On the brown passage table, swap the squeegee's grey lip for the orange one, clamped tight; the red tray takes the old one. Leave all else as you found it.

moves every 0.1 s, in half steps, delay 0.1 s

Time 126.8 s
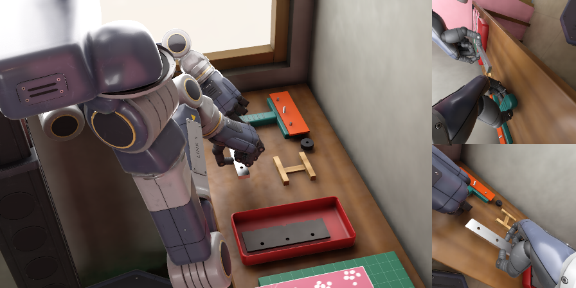C541 R504699458500600500598500519009t518531607i517565608m506545563r490542556l478542551e484684384 L505705503558576528469488594026t516475624i524433625m507434625r490457556l478458551e404686487

R591492521e528496524
R592492527e564482521
R581492540502498499500
R561492554
R535494574504498500500
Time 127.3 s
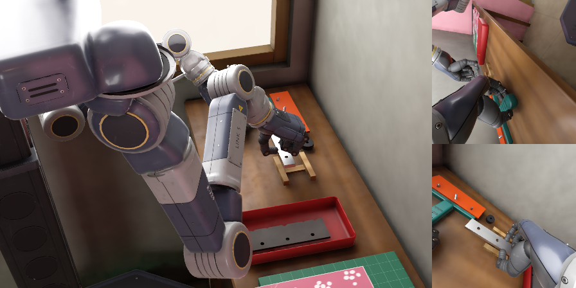C541 R528698465499600500598501521009t518531607i517565608m506545563r490542556l478542551e494682390 L505705503558576528469488594026t516475624i524433625m506434625r490457556l478458551e404686487

R516494588504496500500
R502494597504496500500e551462570
R495496601504496500500e543460577
R494498599504496500500
R495500592
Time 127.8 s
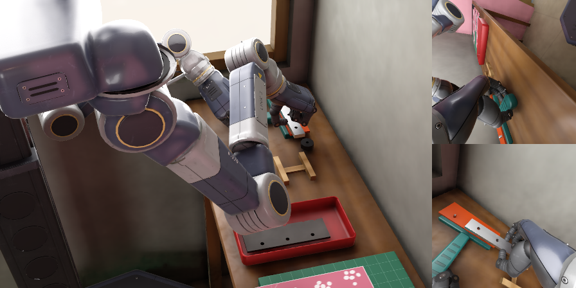C541 R533697489498600502597501524009t518531607i517565608m506545563r490542556l478542551e509672407 L505705503558576528469488594026t516475624i524433625m506434625r490457556l478458551e404686487

R495508561503498501500
R495516530
R497512508
hold
hold
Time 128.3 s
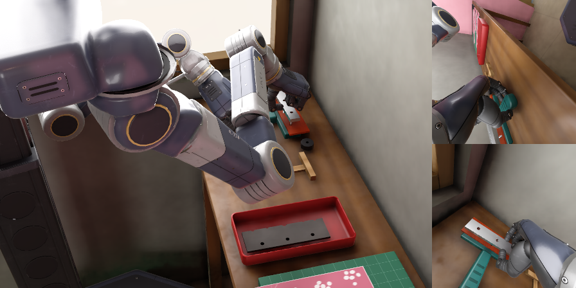C541 R532700504497600503597502525009t518531607i517565608m506545563r490542556l478542551e511668418 L505705503558576528469488594026t516475624i524433625m506434625r490457556l478458551e404686487

R497498499502500499500
hold
hold
hold
R499502498501502502500
R499508498504504503500
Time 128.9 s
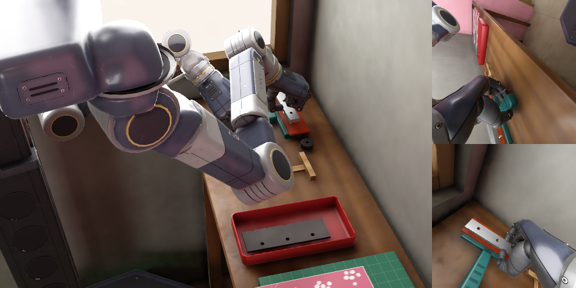C541 R532700504497600504597501525009t518531607i517565608m506545563r490542556l478542551e510668418 L505705503558576528469488594026t516475624i524433625m506434625r490457556l478458551e404686487

R499512498504504503500
R501512497
R499514498
R499514498
R499514498
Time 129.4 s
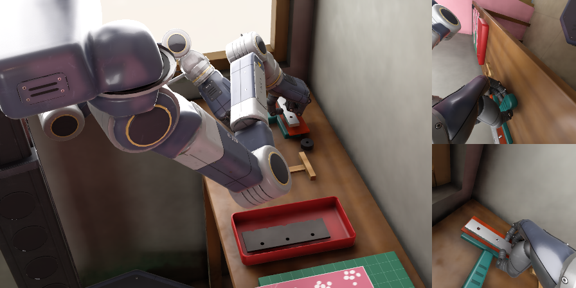C541 R532703504496600506597503523009t518531607i517565608m506545563r490542556l478542551e509670417 L505705503558576528469488594026t516475624i524433625m506434625r490457556l478458551e404686487

R499512498
R499506498
hold
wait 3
Rt500507497i502492497
Rt500501500i500499500
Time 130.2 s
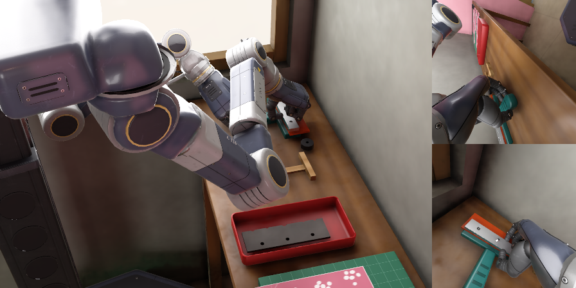C541 R533707503496600506597503523009t518531607i517565608m506545563r490542556l478542551e508671417 L505705503558576528469488594026t516475624i524433625m506434625r490457556l478458551e404686487

Rt500498500i500501500
Rt500497501i499503500
Rt500496500i500504499
Rt499494500i499505500m500499503r500499502l500499501
Rt499495499m500500506r500497503l500500503
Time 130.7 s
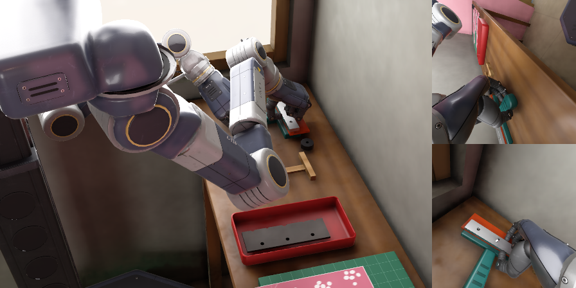C541 R533706504496600506597503523014t518528607i517568608m506545563r490542556l478542551e508670417 L505705503558576528469488594026t516475624i524433625m506434625r490457556l478458551e404686487

Rm500499507r500499506l500499504
Rm500500506r500499504
Rt500499500m500500505r500500503l501497504
Rr500500502l501498503
Rm500500502r500500502l501499503
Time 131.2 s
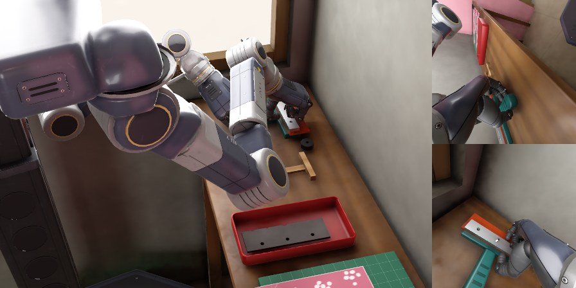C541 R533706503496600506597503523020t517523606i517572608m506544572r490540562l478540556e508670417 L505705503558576528469488594026t516475624i524433625m506434625r490457556l478458551e404686487

Rr500500502
Rr500500502
R497490499497500499500r500500502l500500501
R497478499494500496500
R498462501493500495500e518478518
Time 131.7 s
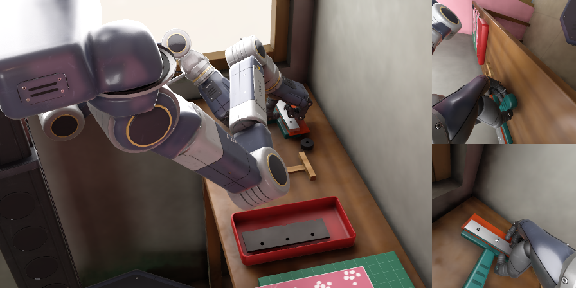C541 R532705503496600504597503523021t517522606i517572608m506544574r490540565l479539559e509670417 L505705503558576528469488594026t516475624i524433625m506434625r490457556l478458551e404686487

R498448501493500495500
R498448501
R497458499
R499474498499500498500
R499488498
